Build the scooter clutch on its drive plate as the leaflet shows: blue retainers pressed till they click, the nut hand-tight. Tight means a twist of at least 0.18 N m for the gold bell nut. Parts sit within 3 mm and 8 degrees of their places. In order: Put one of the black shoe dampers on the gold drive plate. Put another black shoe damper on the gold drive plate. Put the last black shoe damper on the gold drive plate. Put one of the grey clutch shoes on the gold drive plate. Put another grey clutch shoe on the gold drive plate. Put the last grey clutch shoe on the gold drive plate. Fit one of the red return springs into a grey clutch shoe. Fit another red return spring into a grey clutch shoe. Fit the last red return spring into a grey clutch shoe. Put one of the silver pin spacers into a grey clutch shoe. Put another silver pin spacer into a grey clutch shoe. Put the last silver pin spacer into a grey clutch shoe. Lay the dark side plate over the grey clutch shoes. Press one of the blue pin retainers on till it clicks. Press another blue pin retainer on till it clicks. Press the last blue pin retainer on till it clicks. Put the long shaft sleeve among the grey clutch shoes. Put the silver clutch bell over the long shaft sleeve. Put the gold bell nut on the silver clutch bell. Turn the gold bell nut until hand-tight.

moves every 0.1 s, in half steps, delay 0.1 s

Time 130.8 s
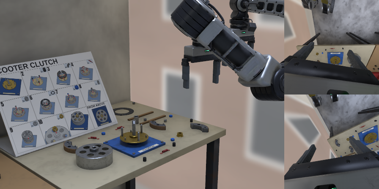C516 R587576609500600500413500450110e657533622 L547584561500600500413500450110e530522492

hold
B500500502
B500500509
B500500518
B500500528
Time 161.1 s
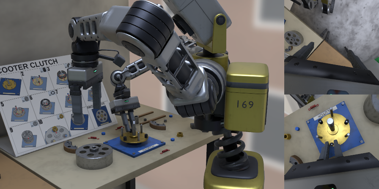C516 R488645618524588460414500449016e540568656 L464584490500600500472500404110e500522428

R507460509503498504507
R527460534511492508500
R548470559520488513507
R558482574525488516500
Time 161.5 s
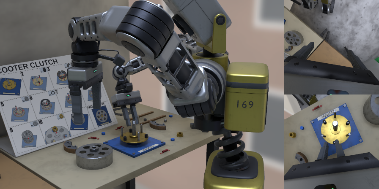C516 R492638623521592466416499446030e551566658 L464584490500600500472500404110e500522428

R560494578527486518506
R560502578527484518500
R558508578525484518506
R556520574523486519500
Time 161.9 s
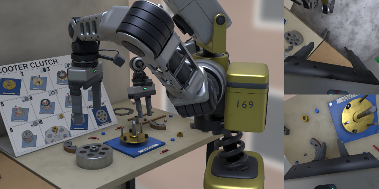C516 R506637640510599487423499437042e573569658 L464584490500600500472500404110e500522428

R550530563521488517500
R530536538514492510500
R510534515
R501520504502500500500
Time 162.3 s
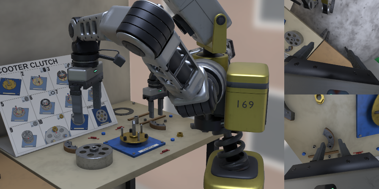C516 R515643651500600499428500431042e584571655 L464584490500600500472500404110e500522428

hold
R502500500
hold
hold
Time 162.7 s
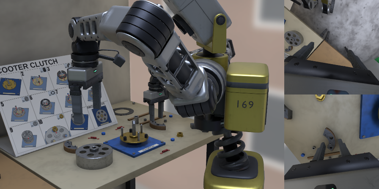C516 R515645651500600500428500431042e584571656 L464584490500600500472500404110e500522428

hold
R498514500
R496526501
R496532501500500502500
R500532500
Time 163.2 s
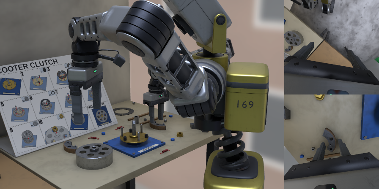C516 R514648651500600500428500431042e583571656 L464584490500600500472500404110e500522428

R502524500
R500516500
R498508500
hold
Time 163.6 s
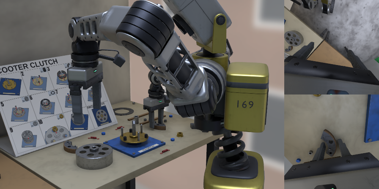C516 R514653651499600500428500431042e581571656 L464584490500600500472500404110e500522428

R500500500
R500500500500500500460
R500500500500500500460
R500500500500500500472
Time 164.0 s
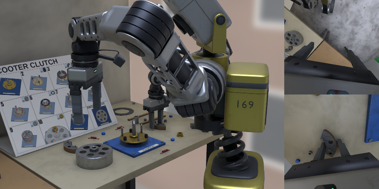C516 R514654651499600500428500431028e581571657 L464584490500600500472500404110e500522428

hold
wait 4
R499476496
R494452489500502500500
R477436469500504500500
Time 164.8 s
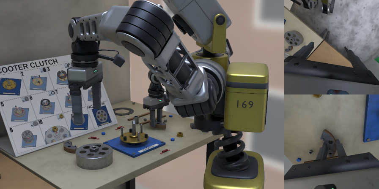C516 R514649650499600500427500431028e582571656 L464584490500600500472500404110e500522428

R464430447500506500500
R455434430500508500500
R452444422500508498500
R447452421500508500500e421474510 Le500500500
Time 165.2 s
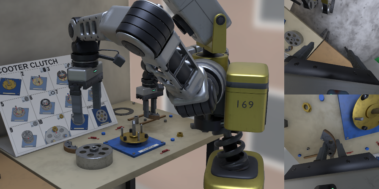C516 R504635636500600500423500436028e572569658 L464584490500600500472500404110e500522428

R447458419498510500500e414466505
R447460419500510500500
R447464417500508500500
R444472413498508500500
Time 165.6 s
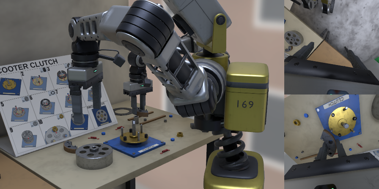C516 R494627621500600501420500440028e557563659 L464584490500600500472500404110e500522428

R445486415498510500500
R452514426500508502500e411484471
R463540441500506502500
R479546467
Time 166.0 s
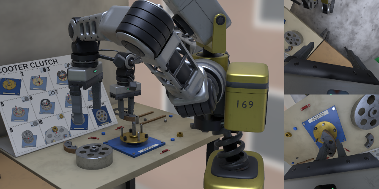C516 R482629602500600501416500446028e531558652 L464584490500600500472500404110e500522428

R492540489498502500500
R500522500
hold
hold
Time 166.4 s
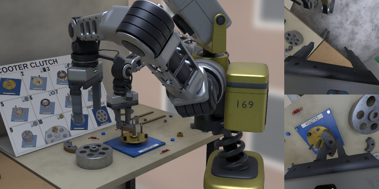C516 R481634600500600500415500447028e529561651 L464584490500600500472500404110e500522428

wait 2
R500502502
R502508502502498502500
R502510502
R500508500
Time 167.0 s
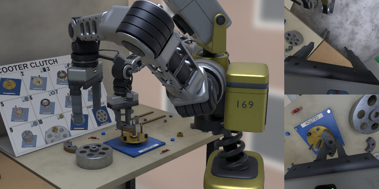C516 R481636601499600501416500446028e529561652 L464584490500600500472500404110e500522428

R500508500
R500512500
R500522500
R500526500
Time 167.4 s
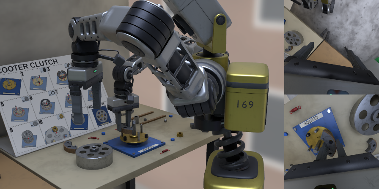C516 R481638601499600501416499446028e528563651 L464584490500600500472500404110e500522428

R500526500
R500524500
R500518502
R500512500
